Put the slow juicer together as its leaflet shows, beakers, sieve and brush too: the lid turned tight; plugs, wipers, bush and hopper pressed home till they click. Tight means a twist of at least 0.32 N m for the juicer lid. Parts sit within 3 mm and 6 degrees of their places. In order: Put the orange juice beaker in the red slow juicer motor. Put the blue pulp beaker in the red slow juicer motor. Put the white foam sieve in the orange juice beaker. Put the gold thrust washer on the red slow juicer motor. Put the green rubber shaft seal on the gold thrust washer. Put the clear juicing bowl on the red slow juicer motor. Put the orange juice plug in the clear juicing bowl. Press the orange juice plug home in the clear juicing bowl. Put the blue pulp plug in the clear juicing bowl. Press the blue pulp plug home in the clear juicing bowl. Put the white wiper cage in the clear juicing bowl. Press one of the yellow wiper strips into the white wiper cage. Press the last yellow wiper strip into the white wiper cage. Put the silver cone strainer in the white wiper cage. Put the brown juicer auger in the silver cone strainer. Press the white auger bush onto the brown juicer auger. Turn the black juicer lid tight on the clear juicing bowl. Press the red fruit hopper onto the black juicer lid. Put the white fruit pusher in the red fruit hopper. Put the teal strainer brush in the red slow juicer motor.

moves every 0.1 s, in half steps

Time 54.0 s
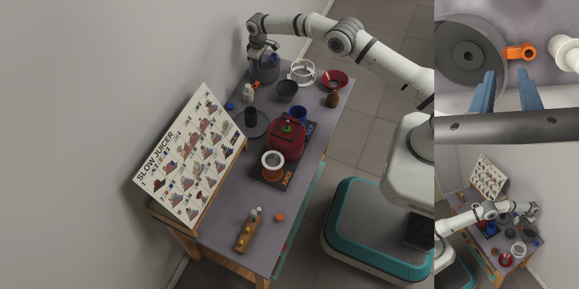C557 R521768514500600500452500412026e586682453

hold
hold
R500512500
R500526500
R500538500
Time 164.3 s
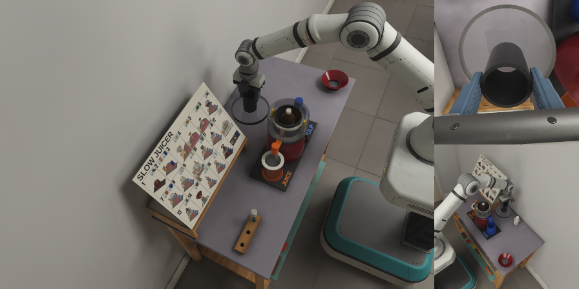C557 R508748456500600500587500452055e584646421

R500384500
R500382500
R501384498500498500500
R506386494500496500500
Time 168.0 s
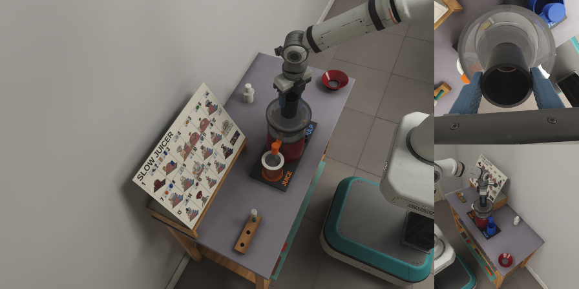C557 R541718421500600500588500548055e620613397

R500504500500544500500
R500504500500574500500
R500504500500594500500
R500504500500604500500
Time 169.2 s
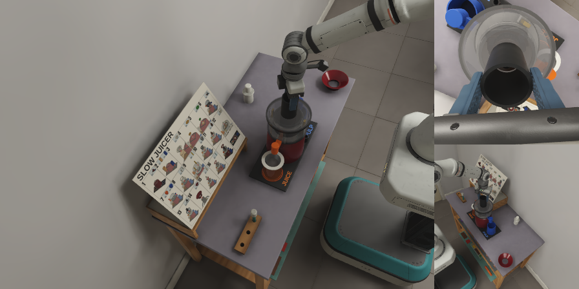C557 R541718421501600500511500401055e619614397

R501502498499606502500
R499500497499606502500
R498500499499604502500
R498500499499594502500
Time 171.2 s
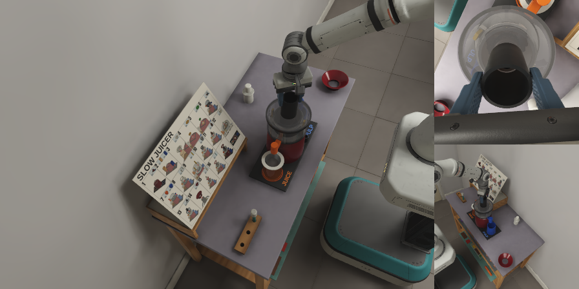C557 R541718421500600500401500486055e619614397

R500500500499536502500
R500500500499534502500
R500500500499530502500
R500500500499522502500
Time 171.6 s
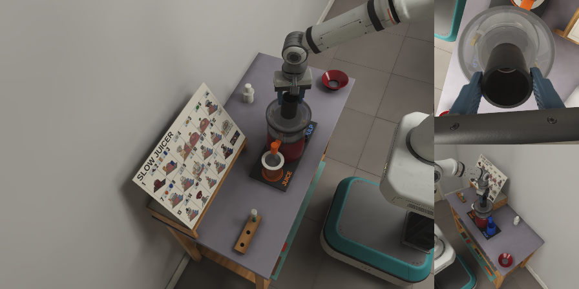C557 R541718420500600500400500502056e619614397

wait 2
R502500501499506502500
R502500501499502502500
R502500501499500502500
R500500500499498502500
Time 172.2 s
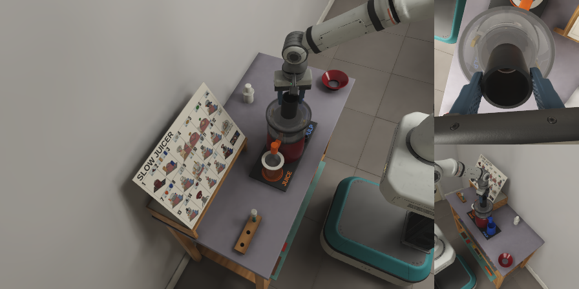C557 R541718420500600499400500503055e619614397

R500500500
hold
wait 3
R500500500499496502500
R500500500499494502500
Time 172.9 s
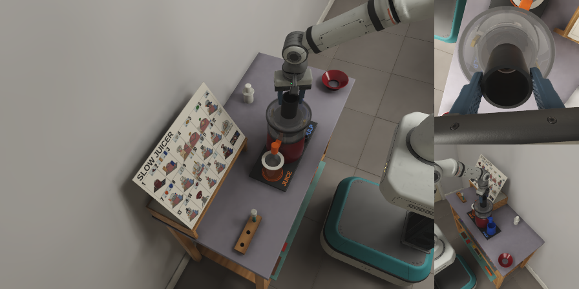C557 R541718420500600499400500502055e619614398

hold
R498500499500494500515
hold
hold
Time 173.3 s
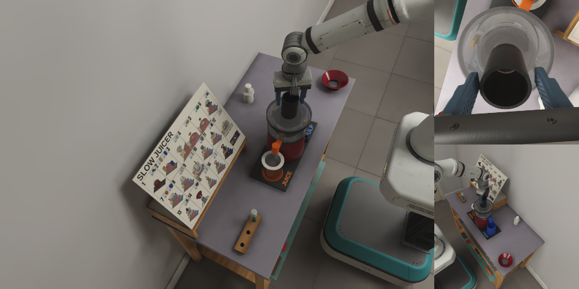C557 R541718420501600500400501499067e619614397

R502500501
hold
R500500500
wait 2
R500482500
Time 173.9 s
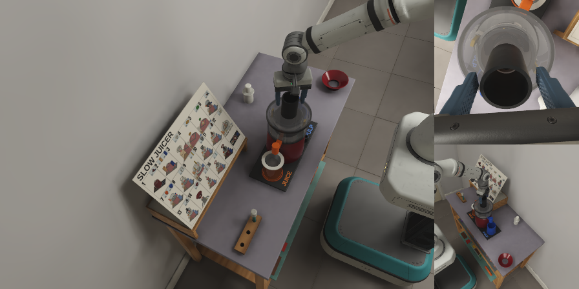C557 R541718420500600499400500499070e619614398

R500464500
R502448501
R505446503500498500500
R515450517500494500500
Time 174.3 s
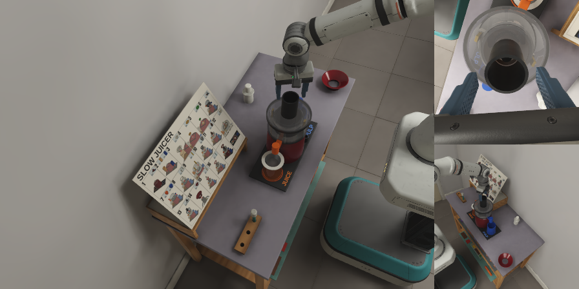C557 R541709421500600499400500498070e623612396

R528462533500488500460
R545488556500480500460
R556514571500474500460
R562538577500472500460
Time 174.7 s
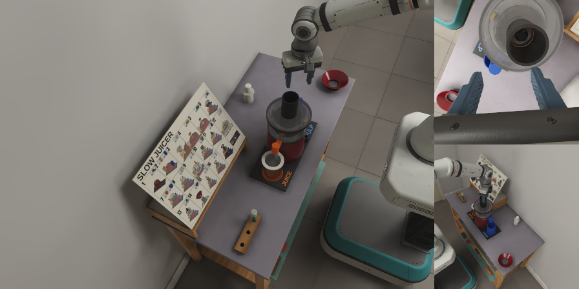C557 R549706431500600499401500486053e629610398

R562550577500472500460
R560558576501472498500
R558562575501474498500
R558564572501474498500
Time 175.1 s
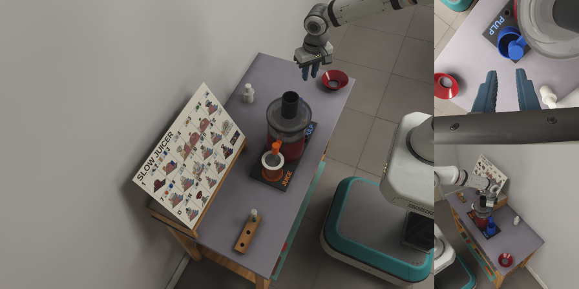C557 R562717446500600499406500467017e630611404

R556564571502474501500
R556566568502474501500
R556568568501476498500
R555570570501476498500
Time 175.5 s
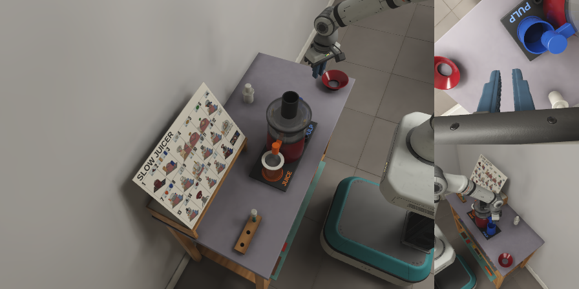C557 R573731461500600499413500450013e628614412

R553570569501476498500
R554570567502476501500
R552572566502476501500
R552572566500476500500
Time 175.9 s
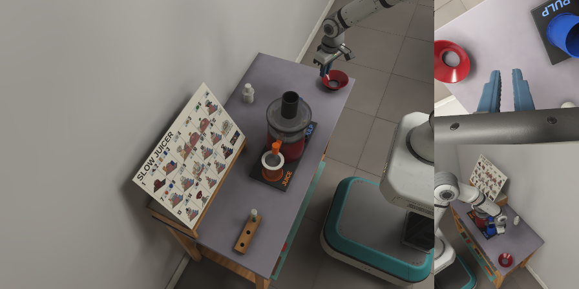C557 R584746474500600499423499436013e625619425

R551572568501476498500
R551574568503476499500
R551576565503476499500
R551576565500476500500
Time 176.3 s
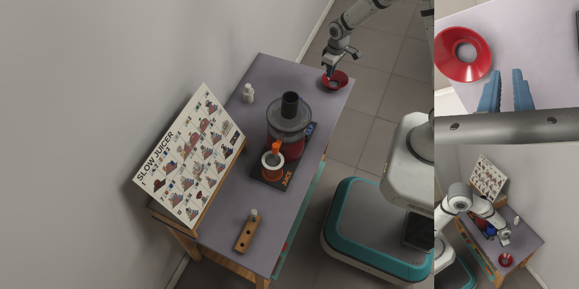C557 R594759486500600499434500425013e624628440

R550576562500476500500
R548574561502478501500
R544568553503480499500
R533554541501486498500
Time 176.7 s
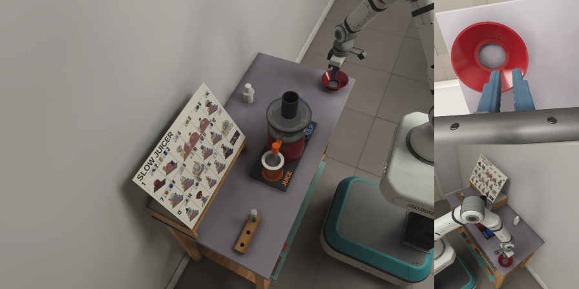C557 R605777500500600499448499414013e626639454

R522540529500490500500
R511520512
R505506503
hold
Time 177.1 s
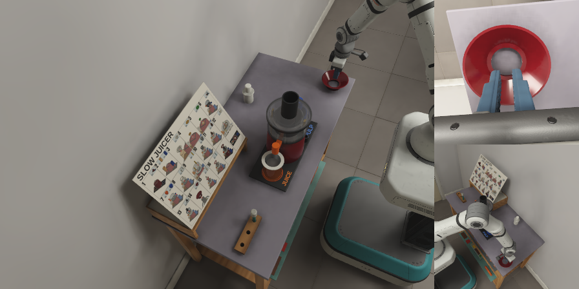C557 R608782504500600499452499412013e627643459

hold
hold
R500516500
R498534499
R500548500
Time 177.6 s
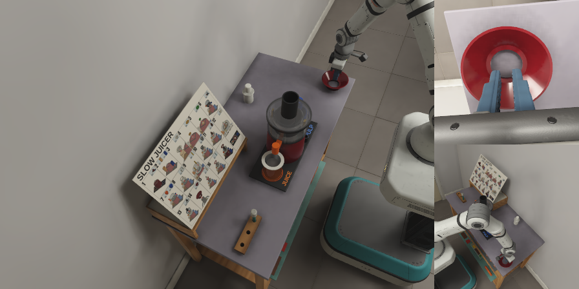C557 R608785504500600499452499412013e626646461

R500548500
R500546500503500499500
R500540500
R500524500
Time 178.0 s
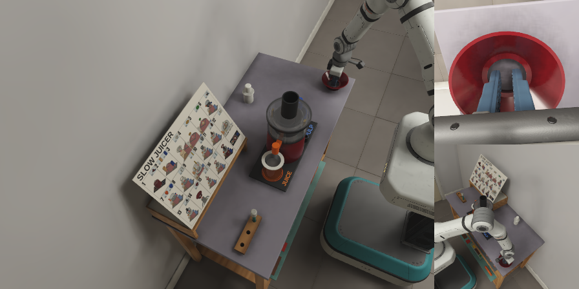C557 R608795504501600500452500412013e624652465

hold
hold
hold
hold
R500500500500500500514
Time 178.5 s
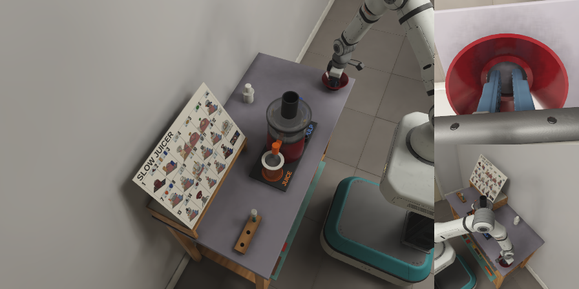C557 R608796504501600500452500412013e624653465

hold
hold
hold
R500488500500500500506
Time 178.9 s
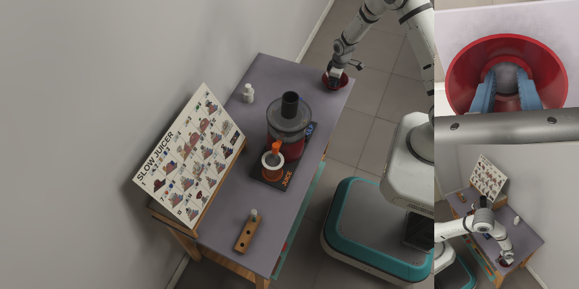C557 R608796504501600500452500412025e624653465

R498468499
R494440491
R486416481
R475402469
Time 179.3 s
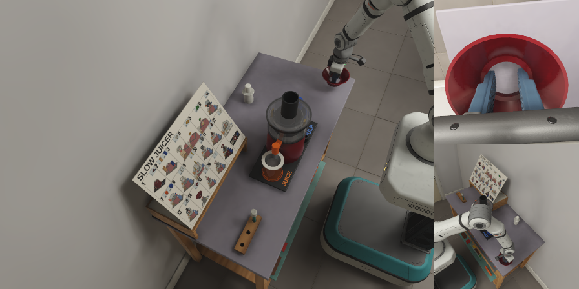C557 R607785502500600500452500412026e625645459

R467400456
R460404447
R455406444
R452408442
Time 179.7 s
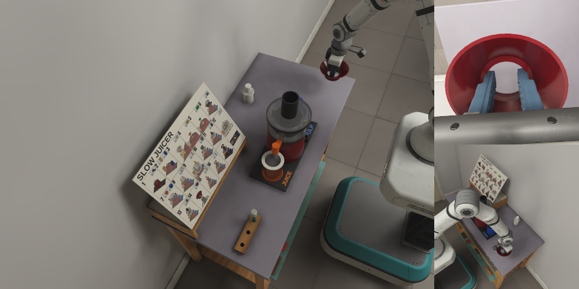C557 R600768494501600500452501412026e625630444

R452412439
R451416436
R448418434
R446418433
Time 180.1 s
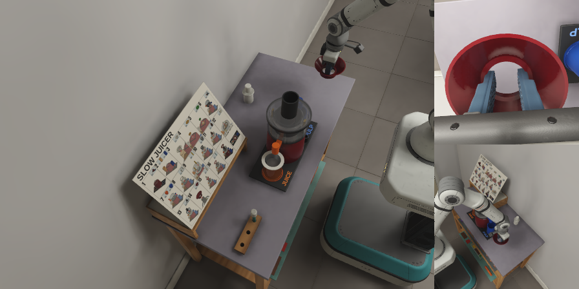C557 R588748480501600501452501412026e626620428

R445420430
R445422430
R444426429
R442428428
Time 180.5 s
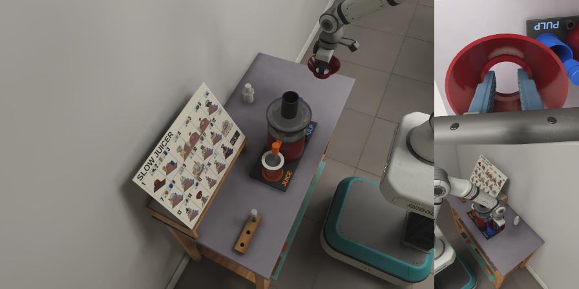C557 R577732465501600501452501412026e629614414

R442428428
R440430427
R439432426
R438436423
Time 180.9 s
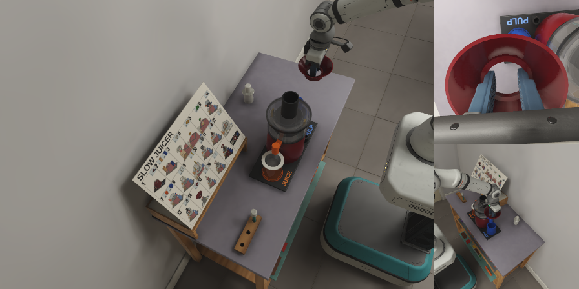C557 R565717450501600501452501412026e631611404

R437438422
R436442419
R434448418
R435462421
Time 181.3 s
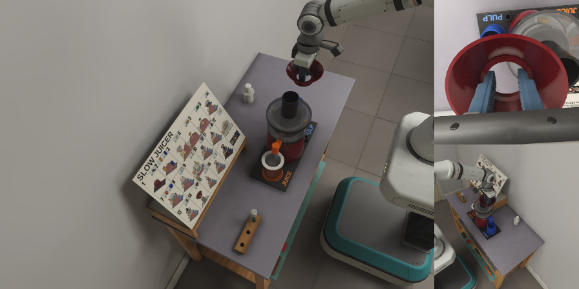C557 R552705434501600501452501412026e630610398

R439480426
R452502442
R469522463
R487526484
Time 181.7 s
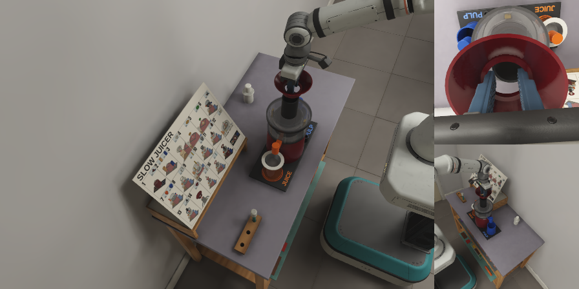C557 R542705421501600501452501412026e625611396

hold
hold
R500498500
hold
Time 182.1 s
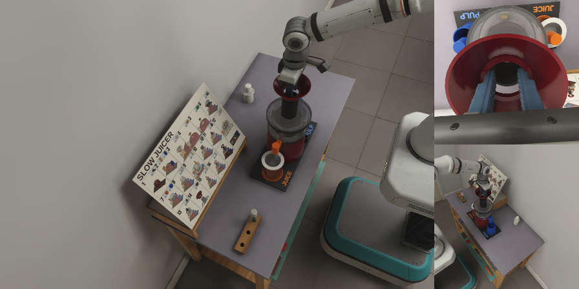C557 R541707421501600500452501412026e624612396

hold
hold
R501510498
R501520498
R501522498
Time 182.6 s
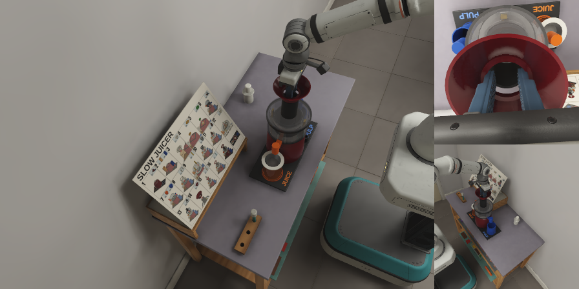C557 R541709421501600500452501412026e623612396

R502516501
R502514501
R500512500
R500508500
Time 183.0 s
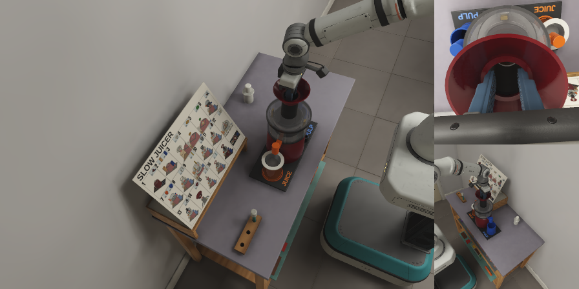C557 R541712421501600500452501412026e622612397

hold
hold
R500500500500500500492
hold
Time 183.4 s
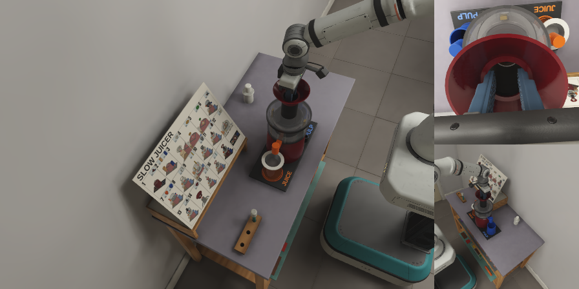C557 R541712421501600500452500412024e622612397

hold
hold
R500508500500500500503
R500522500
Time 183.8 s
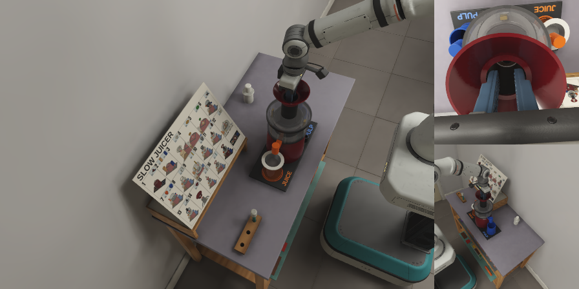C557 R541713421501600500452501412018e621613397

R500534500
R500536500
R501534498
R501530498
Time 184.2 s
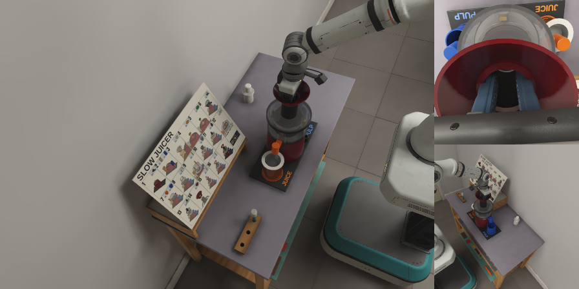C557 R541718421500600500452500412021e619614398

R503532499
hold
R503530499
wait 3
R503512499
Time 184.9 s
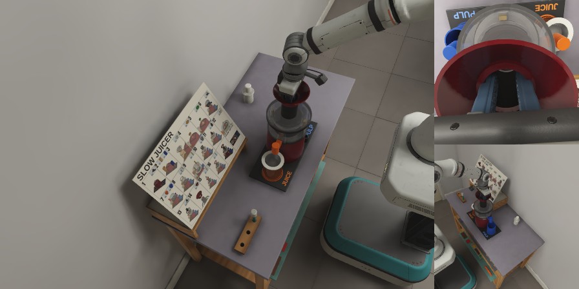C557 R541719421500600501452500412021e619614398

R503494499
R503472499
R502448501
R500434500
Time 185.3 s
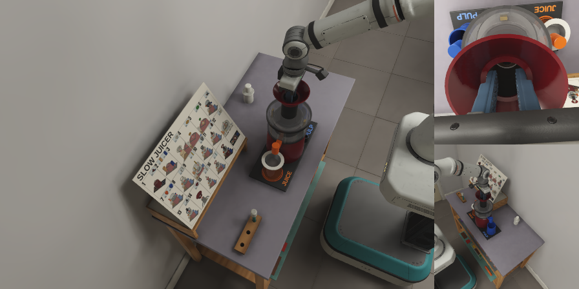C557 R541712421501600500452501412021e621613397

R498432503
R492424516
R486420532500500500523
R475442556
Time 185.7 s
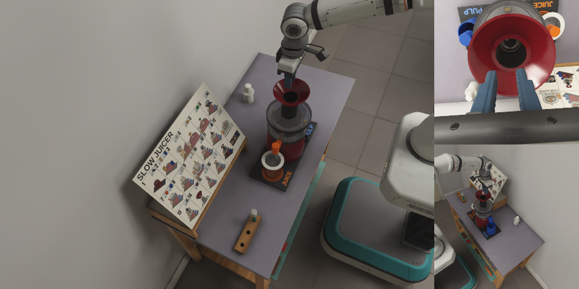C557 R540698424501600500452500412023e625611397

R465478575
R458516589
R455542593
R458558589
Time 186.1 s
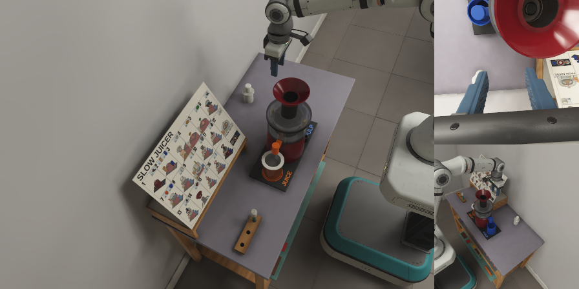C557 R531700443501600500452500412044e615617405

R460566586
R462574583
R461578580
R464580577
